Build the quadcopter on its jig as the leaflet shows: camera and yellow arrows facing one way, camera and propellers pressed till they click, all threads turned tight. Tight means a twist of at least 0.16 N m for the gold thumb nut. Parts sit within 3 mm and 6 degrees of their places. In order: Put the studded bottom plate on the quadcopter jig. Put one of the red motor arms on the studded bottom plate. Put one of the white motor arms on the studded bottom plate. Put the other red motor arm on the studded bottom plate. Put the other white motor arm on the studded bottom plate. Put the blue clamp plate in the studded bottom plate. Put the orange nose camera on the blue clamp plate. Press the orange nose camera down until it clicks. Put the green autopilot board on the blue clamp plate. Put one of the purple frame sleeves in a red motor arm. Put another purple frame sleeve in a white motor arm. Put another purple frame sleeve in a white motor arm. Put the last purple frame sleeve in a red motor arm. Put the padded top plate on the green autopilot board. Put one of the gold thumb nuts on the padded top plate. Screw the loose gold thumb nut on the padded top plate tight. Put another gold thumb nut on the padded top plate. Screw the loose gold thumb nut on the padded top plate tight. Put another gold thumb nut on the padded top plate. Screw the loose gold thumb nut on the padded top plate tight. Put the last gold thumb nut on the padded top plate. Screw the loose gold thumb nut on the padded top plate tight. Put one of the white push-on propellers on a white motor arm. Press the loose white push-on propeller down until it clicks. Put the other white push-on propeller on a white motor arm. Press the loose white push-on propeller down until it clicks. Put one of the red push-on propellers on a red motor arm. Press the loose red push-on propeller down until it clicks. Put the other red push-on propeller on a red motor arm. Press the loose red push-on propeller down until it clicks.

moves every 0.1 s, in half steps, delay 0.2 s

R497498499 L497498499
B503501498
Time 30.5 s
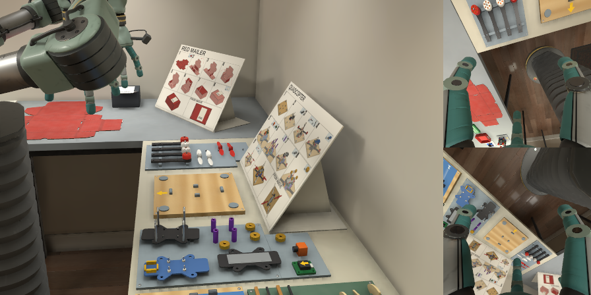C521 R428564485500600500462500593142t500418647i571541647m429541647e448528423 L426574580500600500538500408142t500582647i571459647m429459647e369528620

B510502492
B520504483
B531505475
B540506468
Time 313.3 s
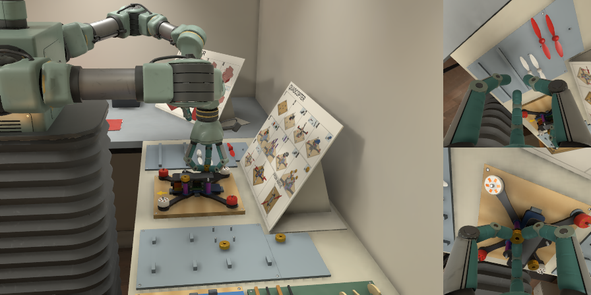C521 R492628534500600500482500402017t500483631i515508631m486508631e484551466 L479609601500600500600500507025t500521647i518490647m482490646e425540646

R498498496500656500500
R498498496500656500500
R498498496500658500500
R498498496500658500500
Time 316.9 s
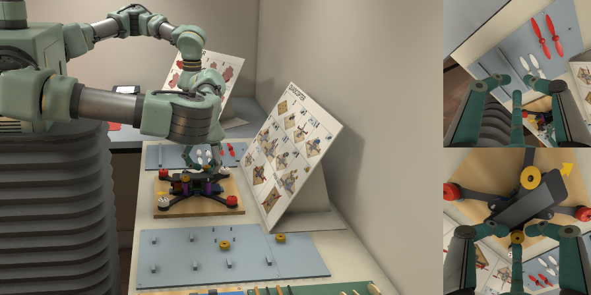C521 R492627534500600500442500581030t500477633i520511632m480511632e483567464 L479609601500600500600500507025t500521647i518490647m482490646e425540646

R498498496500344500500
R498498496500344500500
R499498498500342500500
R499496498500342500500
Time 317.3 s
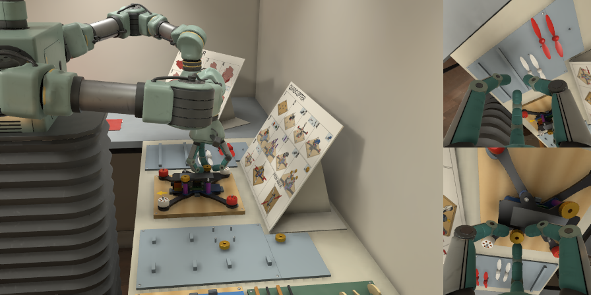C521 R492627534500600500401500511030t500477633i520511632m480511632e483559464 L479609601500600500600500507025t500521647i518490647m482490646e425540646

R499496498502342499500
R498496496500344500500
R496498497500344500500e499478507
R496498497500344500500
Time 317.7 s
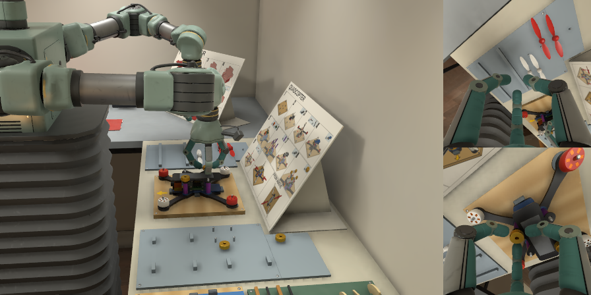C521 R492627534500600500426500433030t500477633i520511632m480511632e484553466 L479609601500600500600500507025t500521647i518490647m482490646e425540646

R497498499501344502500
R499498498501342502500
R499496498500342500500
R499496498502342499500
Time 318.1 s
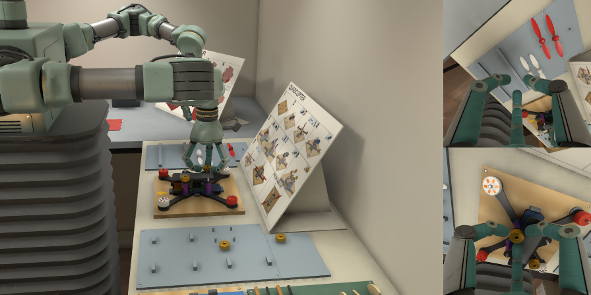C521 R492628534500600500500500400030t500477633i520511632m480511632e484549466 L479609601500600500600500507025t500521647i518490647m482490646e425540646

R498496496502344499500
R498496496500344500500
R498498496500344500500
R499498498500342500500
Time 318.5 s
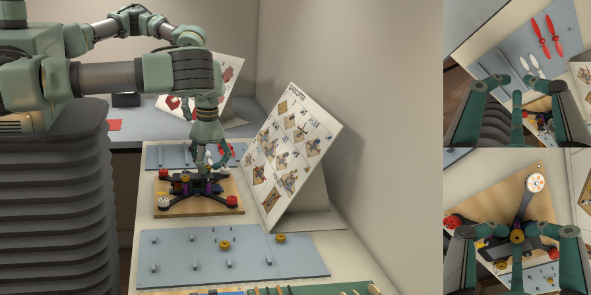C521 R492627534500600500575500434030t500477633i520511632m480511632e483545468 L479609601500600500600500507025t500521647i518490647m482490646e425540646

R497498499500342500500
R497498499500342500500
R496496497500368500500
R498496496500414500500
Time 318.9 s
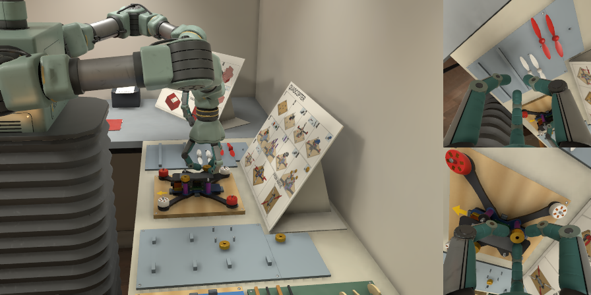C521 R492628534500600500599500512030t500477633i520511632m480511632e483541469 L479609601500600500600500507025t500521647i518490647m482490646e425540646

R498498496500458500500
hold
hold
hold
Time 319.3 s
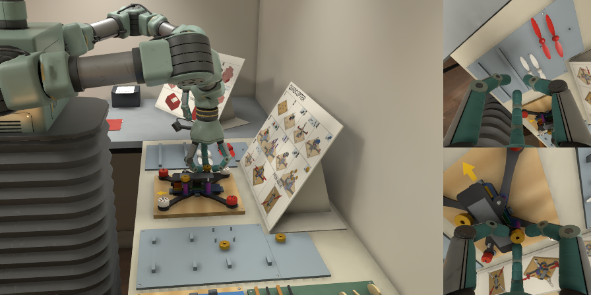C521 R492627534500600500577500564030t500477633i520511632m480511632e483539470 L479609601500600500600500507025t500521647i518490647m482490646e425540646

R497480499
R498466496t500496500i504502500m496502500
R504458486500504500500t500495500
R512464473500510500500i504502500m496502500
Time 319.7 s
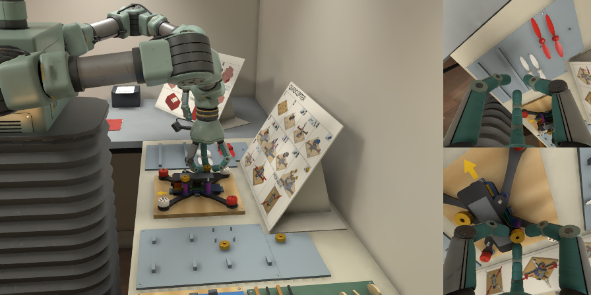C521 R492627534500600500576500565030t500477633i520512632m480511632e482539470 L479609601500600500600500507025t500521647i518490647m482490646e425540646

R524482448500522500500
R539496426500532500500
R554512402500544500500
R562522389500550500500
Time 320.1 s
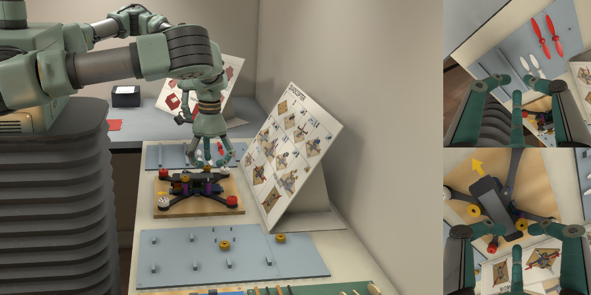C521 R494622530500600500580500560039t500472633i524514633m476514632e482535467 L478609601500600500600500507025t500521647i518490647m482490646e425540646

R559530388500550500500
R554534398500544500500
R539532422500534500500
R527528444500524500500
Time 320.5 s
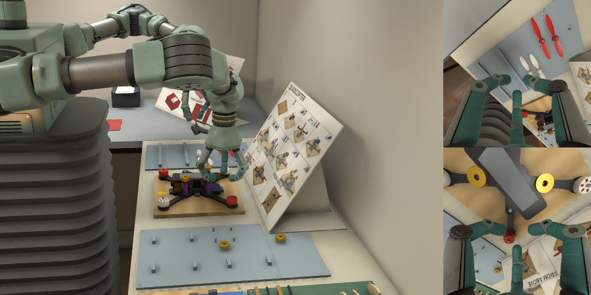C521 R504625514500600500592500538040t500472633i524514633m476514633e483537454 L479609601500600500600500507025t500521647i518490647m482490646e425540646

R515518469
hold
hold
hold
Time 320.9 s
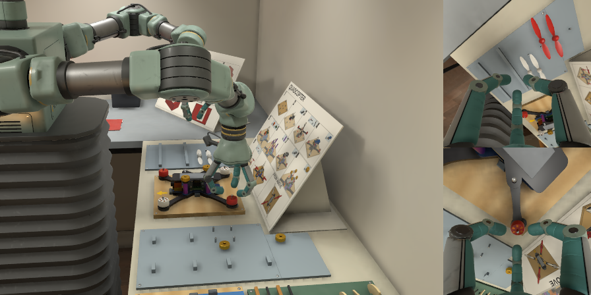C521 R508630505499600500597500526040t500472633i524514633m476514633e482541446 L479609601500600500600500507025t500521647i518490647m482490646e425540646

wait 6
R497514499
R497528499
R497538499
R497536499
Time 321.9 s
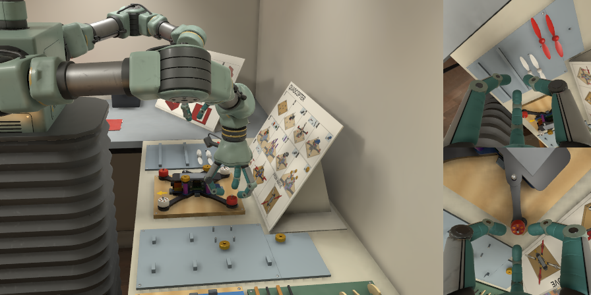C521 R509630505500600500597500525040t500472633i524514633m476514633e482541446 L479609601500600500600500507025t500521647i518490647m482490646e425540646

R497524499
hold
R499502498501500497500
Rt500506500i496498500m504498500
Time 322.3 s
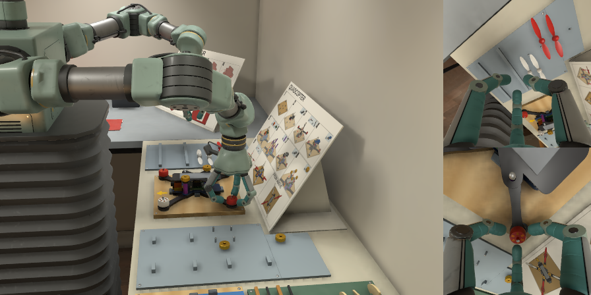C521 R508637505499600500597501525040t500472633i524514633m476514633e483546447 L479609601500600500600500507025t500521647i518490647m482490646e425540646

Rt500513500i490494500m510494500
Ri490494500m510494500
Rt500509500i490494500m510495500
Rt500498498i498499497m501499498
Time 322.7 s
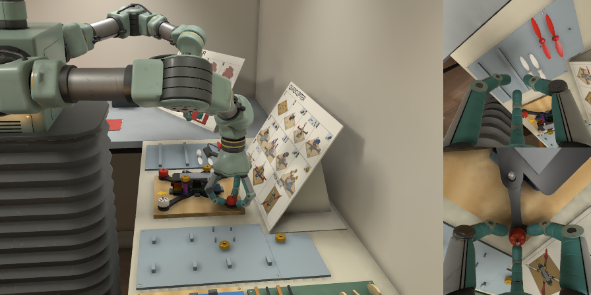C521 R508637505500600500597500525031t500478633i521512633m479512633e483546447 L479609601500600500600500507025t500521647i518490647m482490646e425540646

Rt500501496i494497494m505497494
Rt500505494i490494491m509495491
Rt500503497i494497495m506498495
Rm505498497
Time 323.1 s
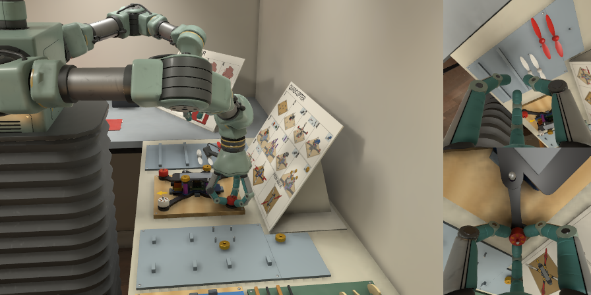C521 R508637505500600500597500525024t500480632i518510633m483509633e483546447 L479609601500600500600500507025t500521647i518490647m482490646e425540646

R496494497i495498497
hold
Rt500502499
hold
Ri494497497
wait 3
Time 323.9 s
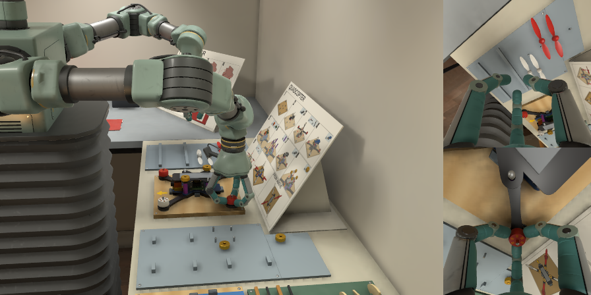C521 R508637505500600500597500525023t500480631i518510632m483509631e483546447 L479609601500600500600500507025t500521647i518490647m482490646e425540646

hold
R496494497i495497497
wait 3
R498496501500496500500
R502496504500494500500i495496497
R503496505500492500500
R503496505500490500500
R503496505500490500500
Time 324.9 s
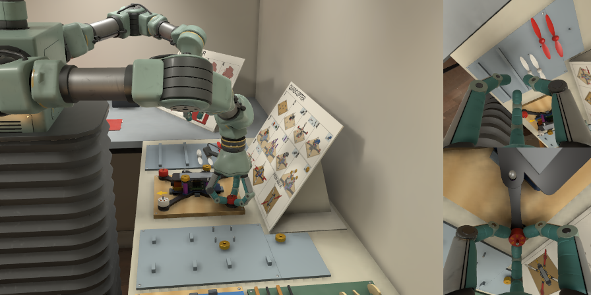C521 R509637505500600500596500527023t500480631i518509632m483509631e483546447 L479609601500600500600500507025t500521647i518490647m482490646e425540646

R503496505500492500500m505498498
R502496504500494500500
hold
Rm505498497
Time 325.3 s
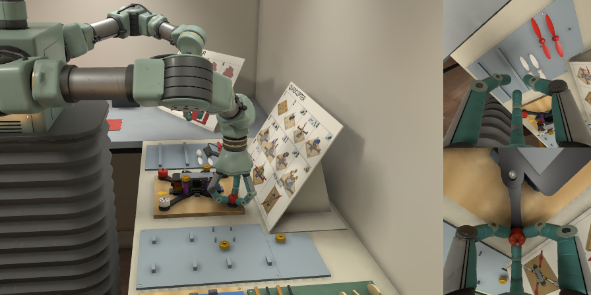C521 R510637506500600500595500532023t500480631i518509632m483509632e483546449 L479609601500600500600500507025t500521647i518490647m482490646e425540646

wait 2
R498496501500496500500
R501496502500492500500
R503496505500490500500
R503496505500488500500
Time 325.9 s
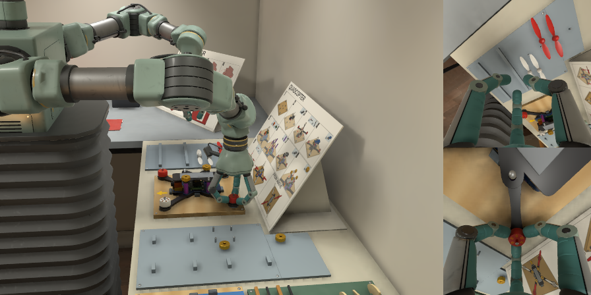C521 R510637507500600500594500533023t500480631i518509632m483508632e483546449 L479609601500600500600500507025t500521647i518490647m482490646e425540646

R503496505502490499500
R503496505502490499500
R502496504502492499500
R501496502500494500500
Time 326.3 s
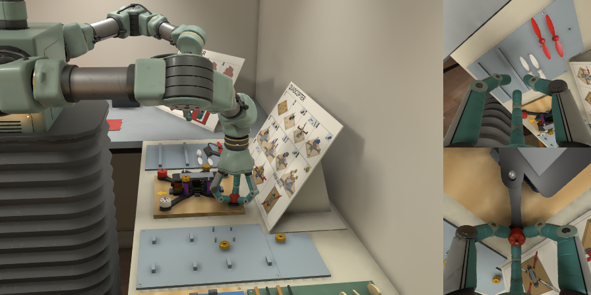C521 R511637508500600500592500538023t500480632i518509632m483508632e483546450 L479609601500600500600500507025t500521647i518490647m482490646e425540646

hold
hold
R497496499
hold
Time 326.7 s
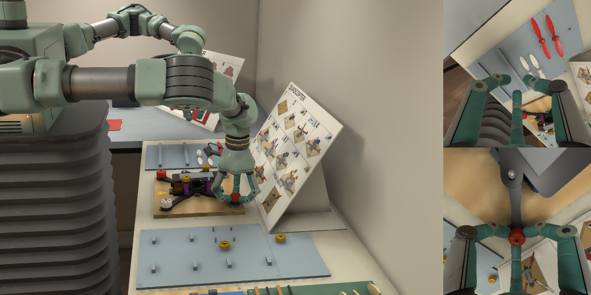C521 R511637508500600500591500541023t500480632i518509632m483508631e483546451 L479609601500600500600500507025t500521647i518490647m482490646e425540646

Ri496496496
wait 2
Rt500501499i498498499m502499499
Rt500501500i500500501m501500500
Rt500499500i501501500m499501500
Rt500497500i502502500m498502500
Rt500496499i503502499m497502499
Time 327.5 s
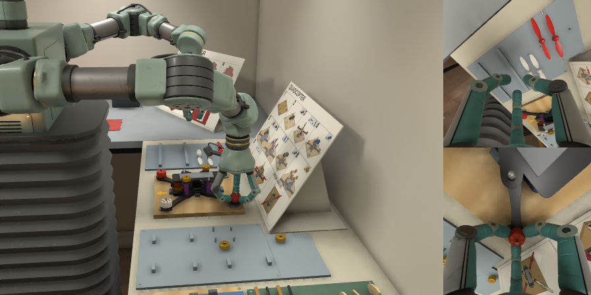C521 R511637509500600500591500541025t500479632i518509632m482508632e483546451 L479609601500600500600500507025t500521647i518490647m482490646e425540646

Rt500495500i504503500m496503500
hold
Rt500498501i502502501m498503501
Ri501502501
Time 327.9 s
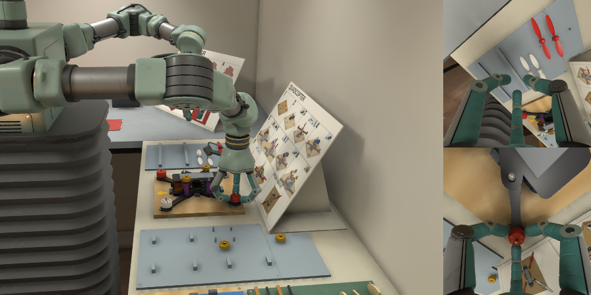C521 R511637509500600500591500542033t500474632i522511632m478511632e483546451 L479609601500600500600500507025t500521647i518490647m482490646e425540646

hold
R498488496
R498472496
R496456500500498500500t500502500i499499500m501499500
R490450508t500504499i495497498m505497498
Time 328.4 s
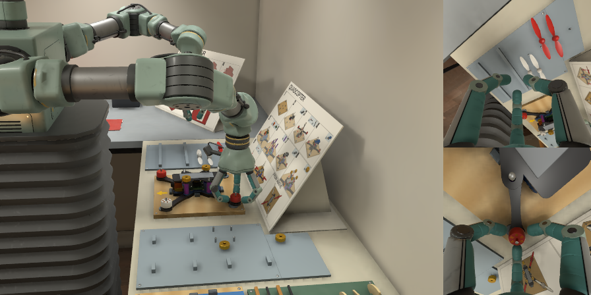C521 R511636509500600500591500542037t500473632i523513633m477513632e483546451 L479609601500600500600500507025t500521647i518490647m482490646e425540646

R478450523500494500500t500501500i499499500m501499500
R462454543500488500500t500504499i495497498m505497498
R445456566500480500500t500501501i500500501m500500501
R429458587500474500500t500501499i497498499m503499499
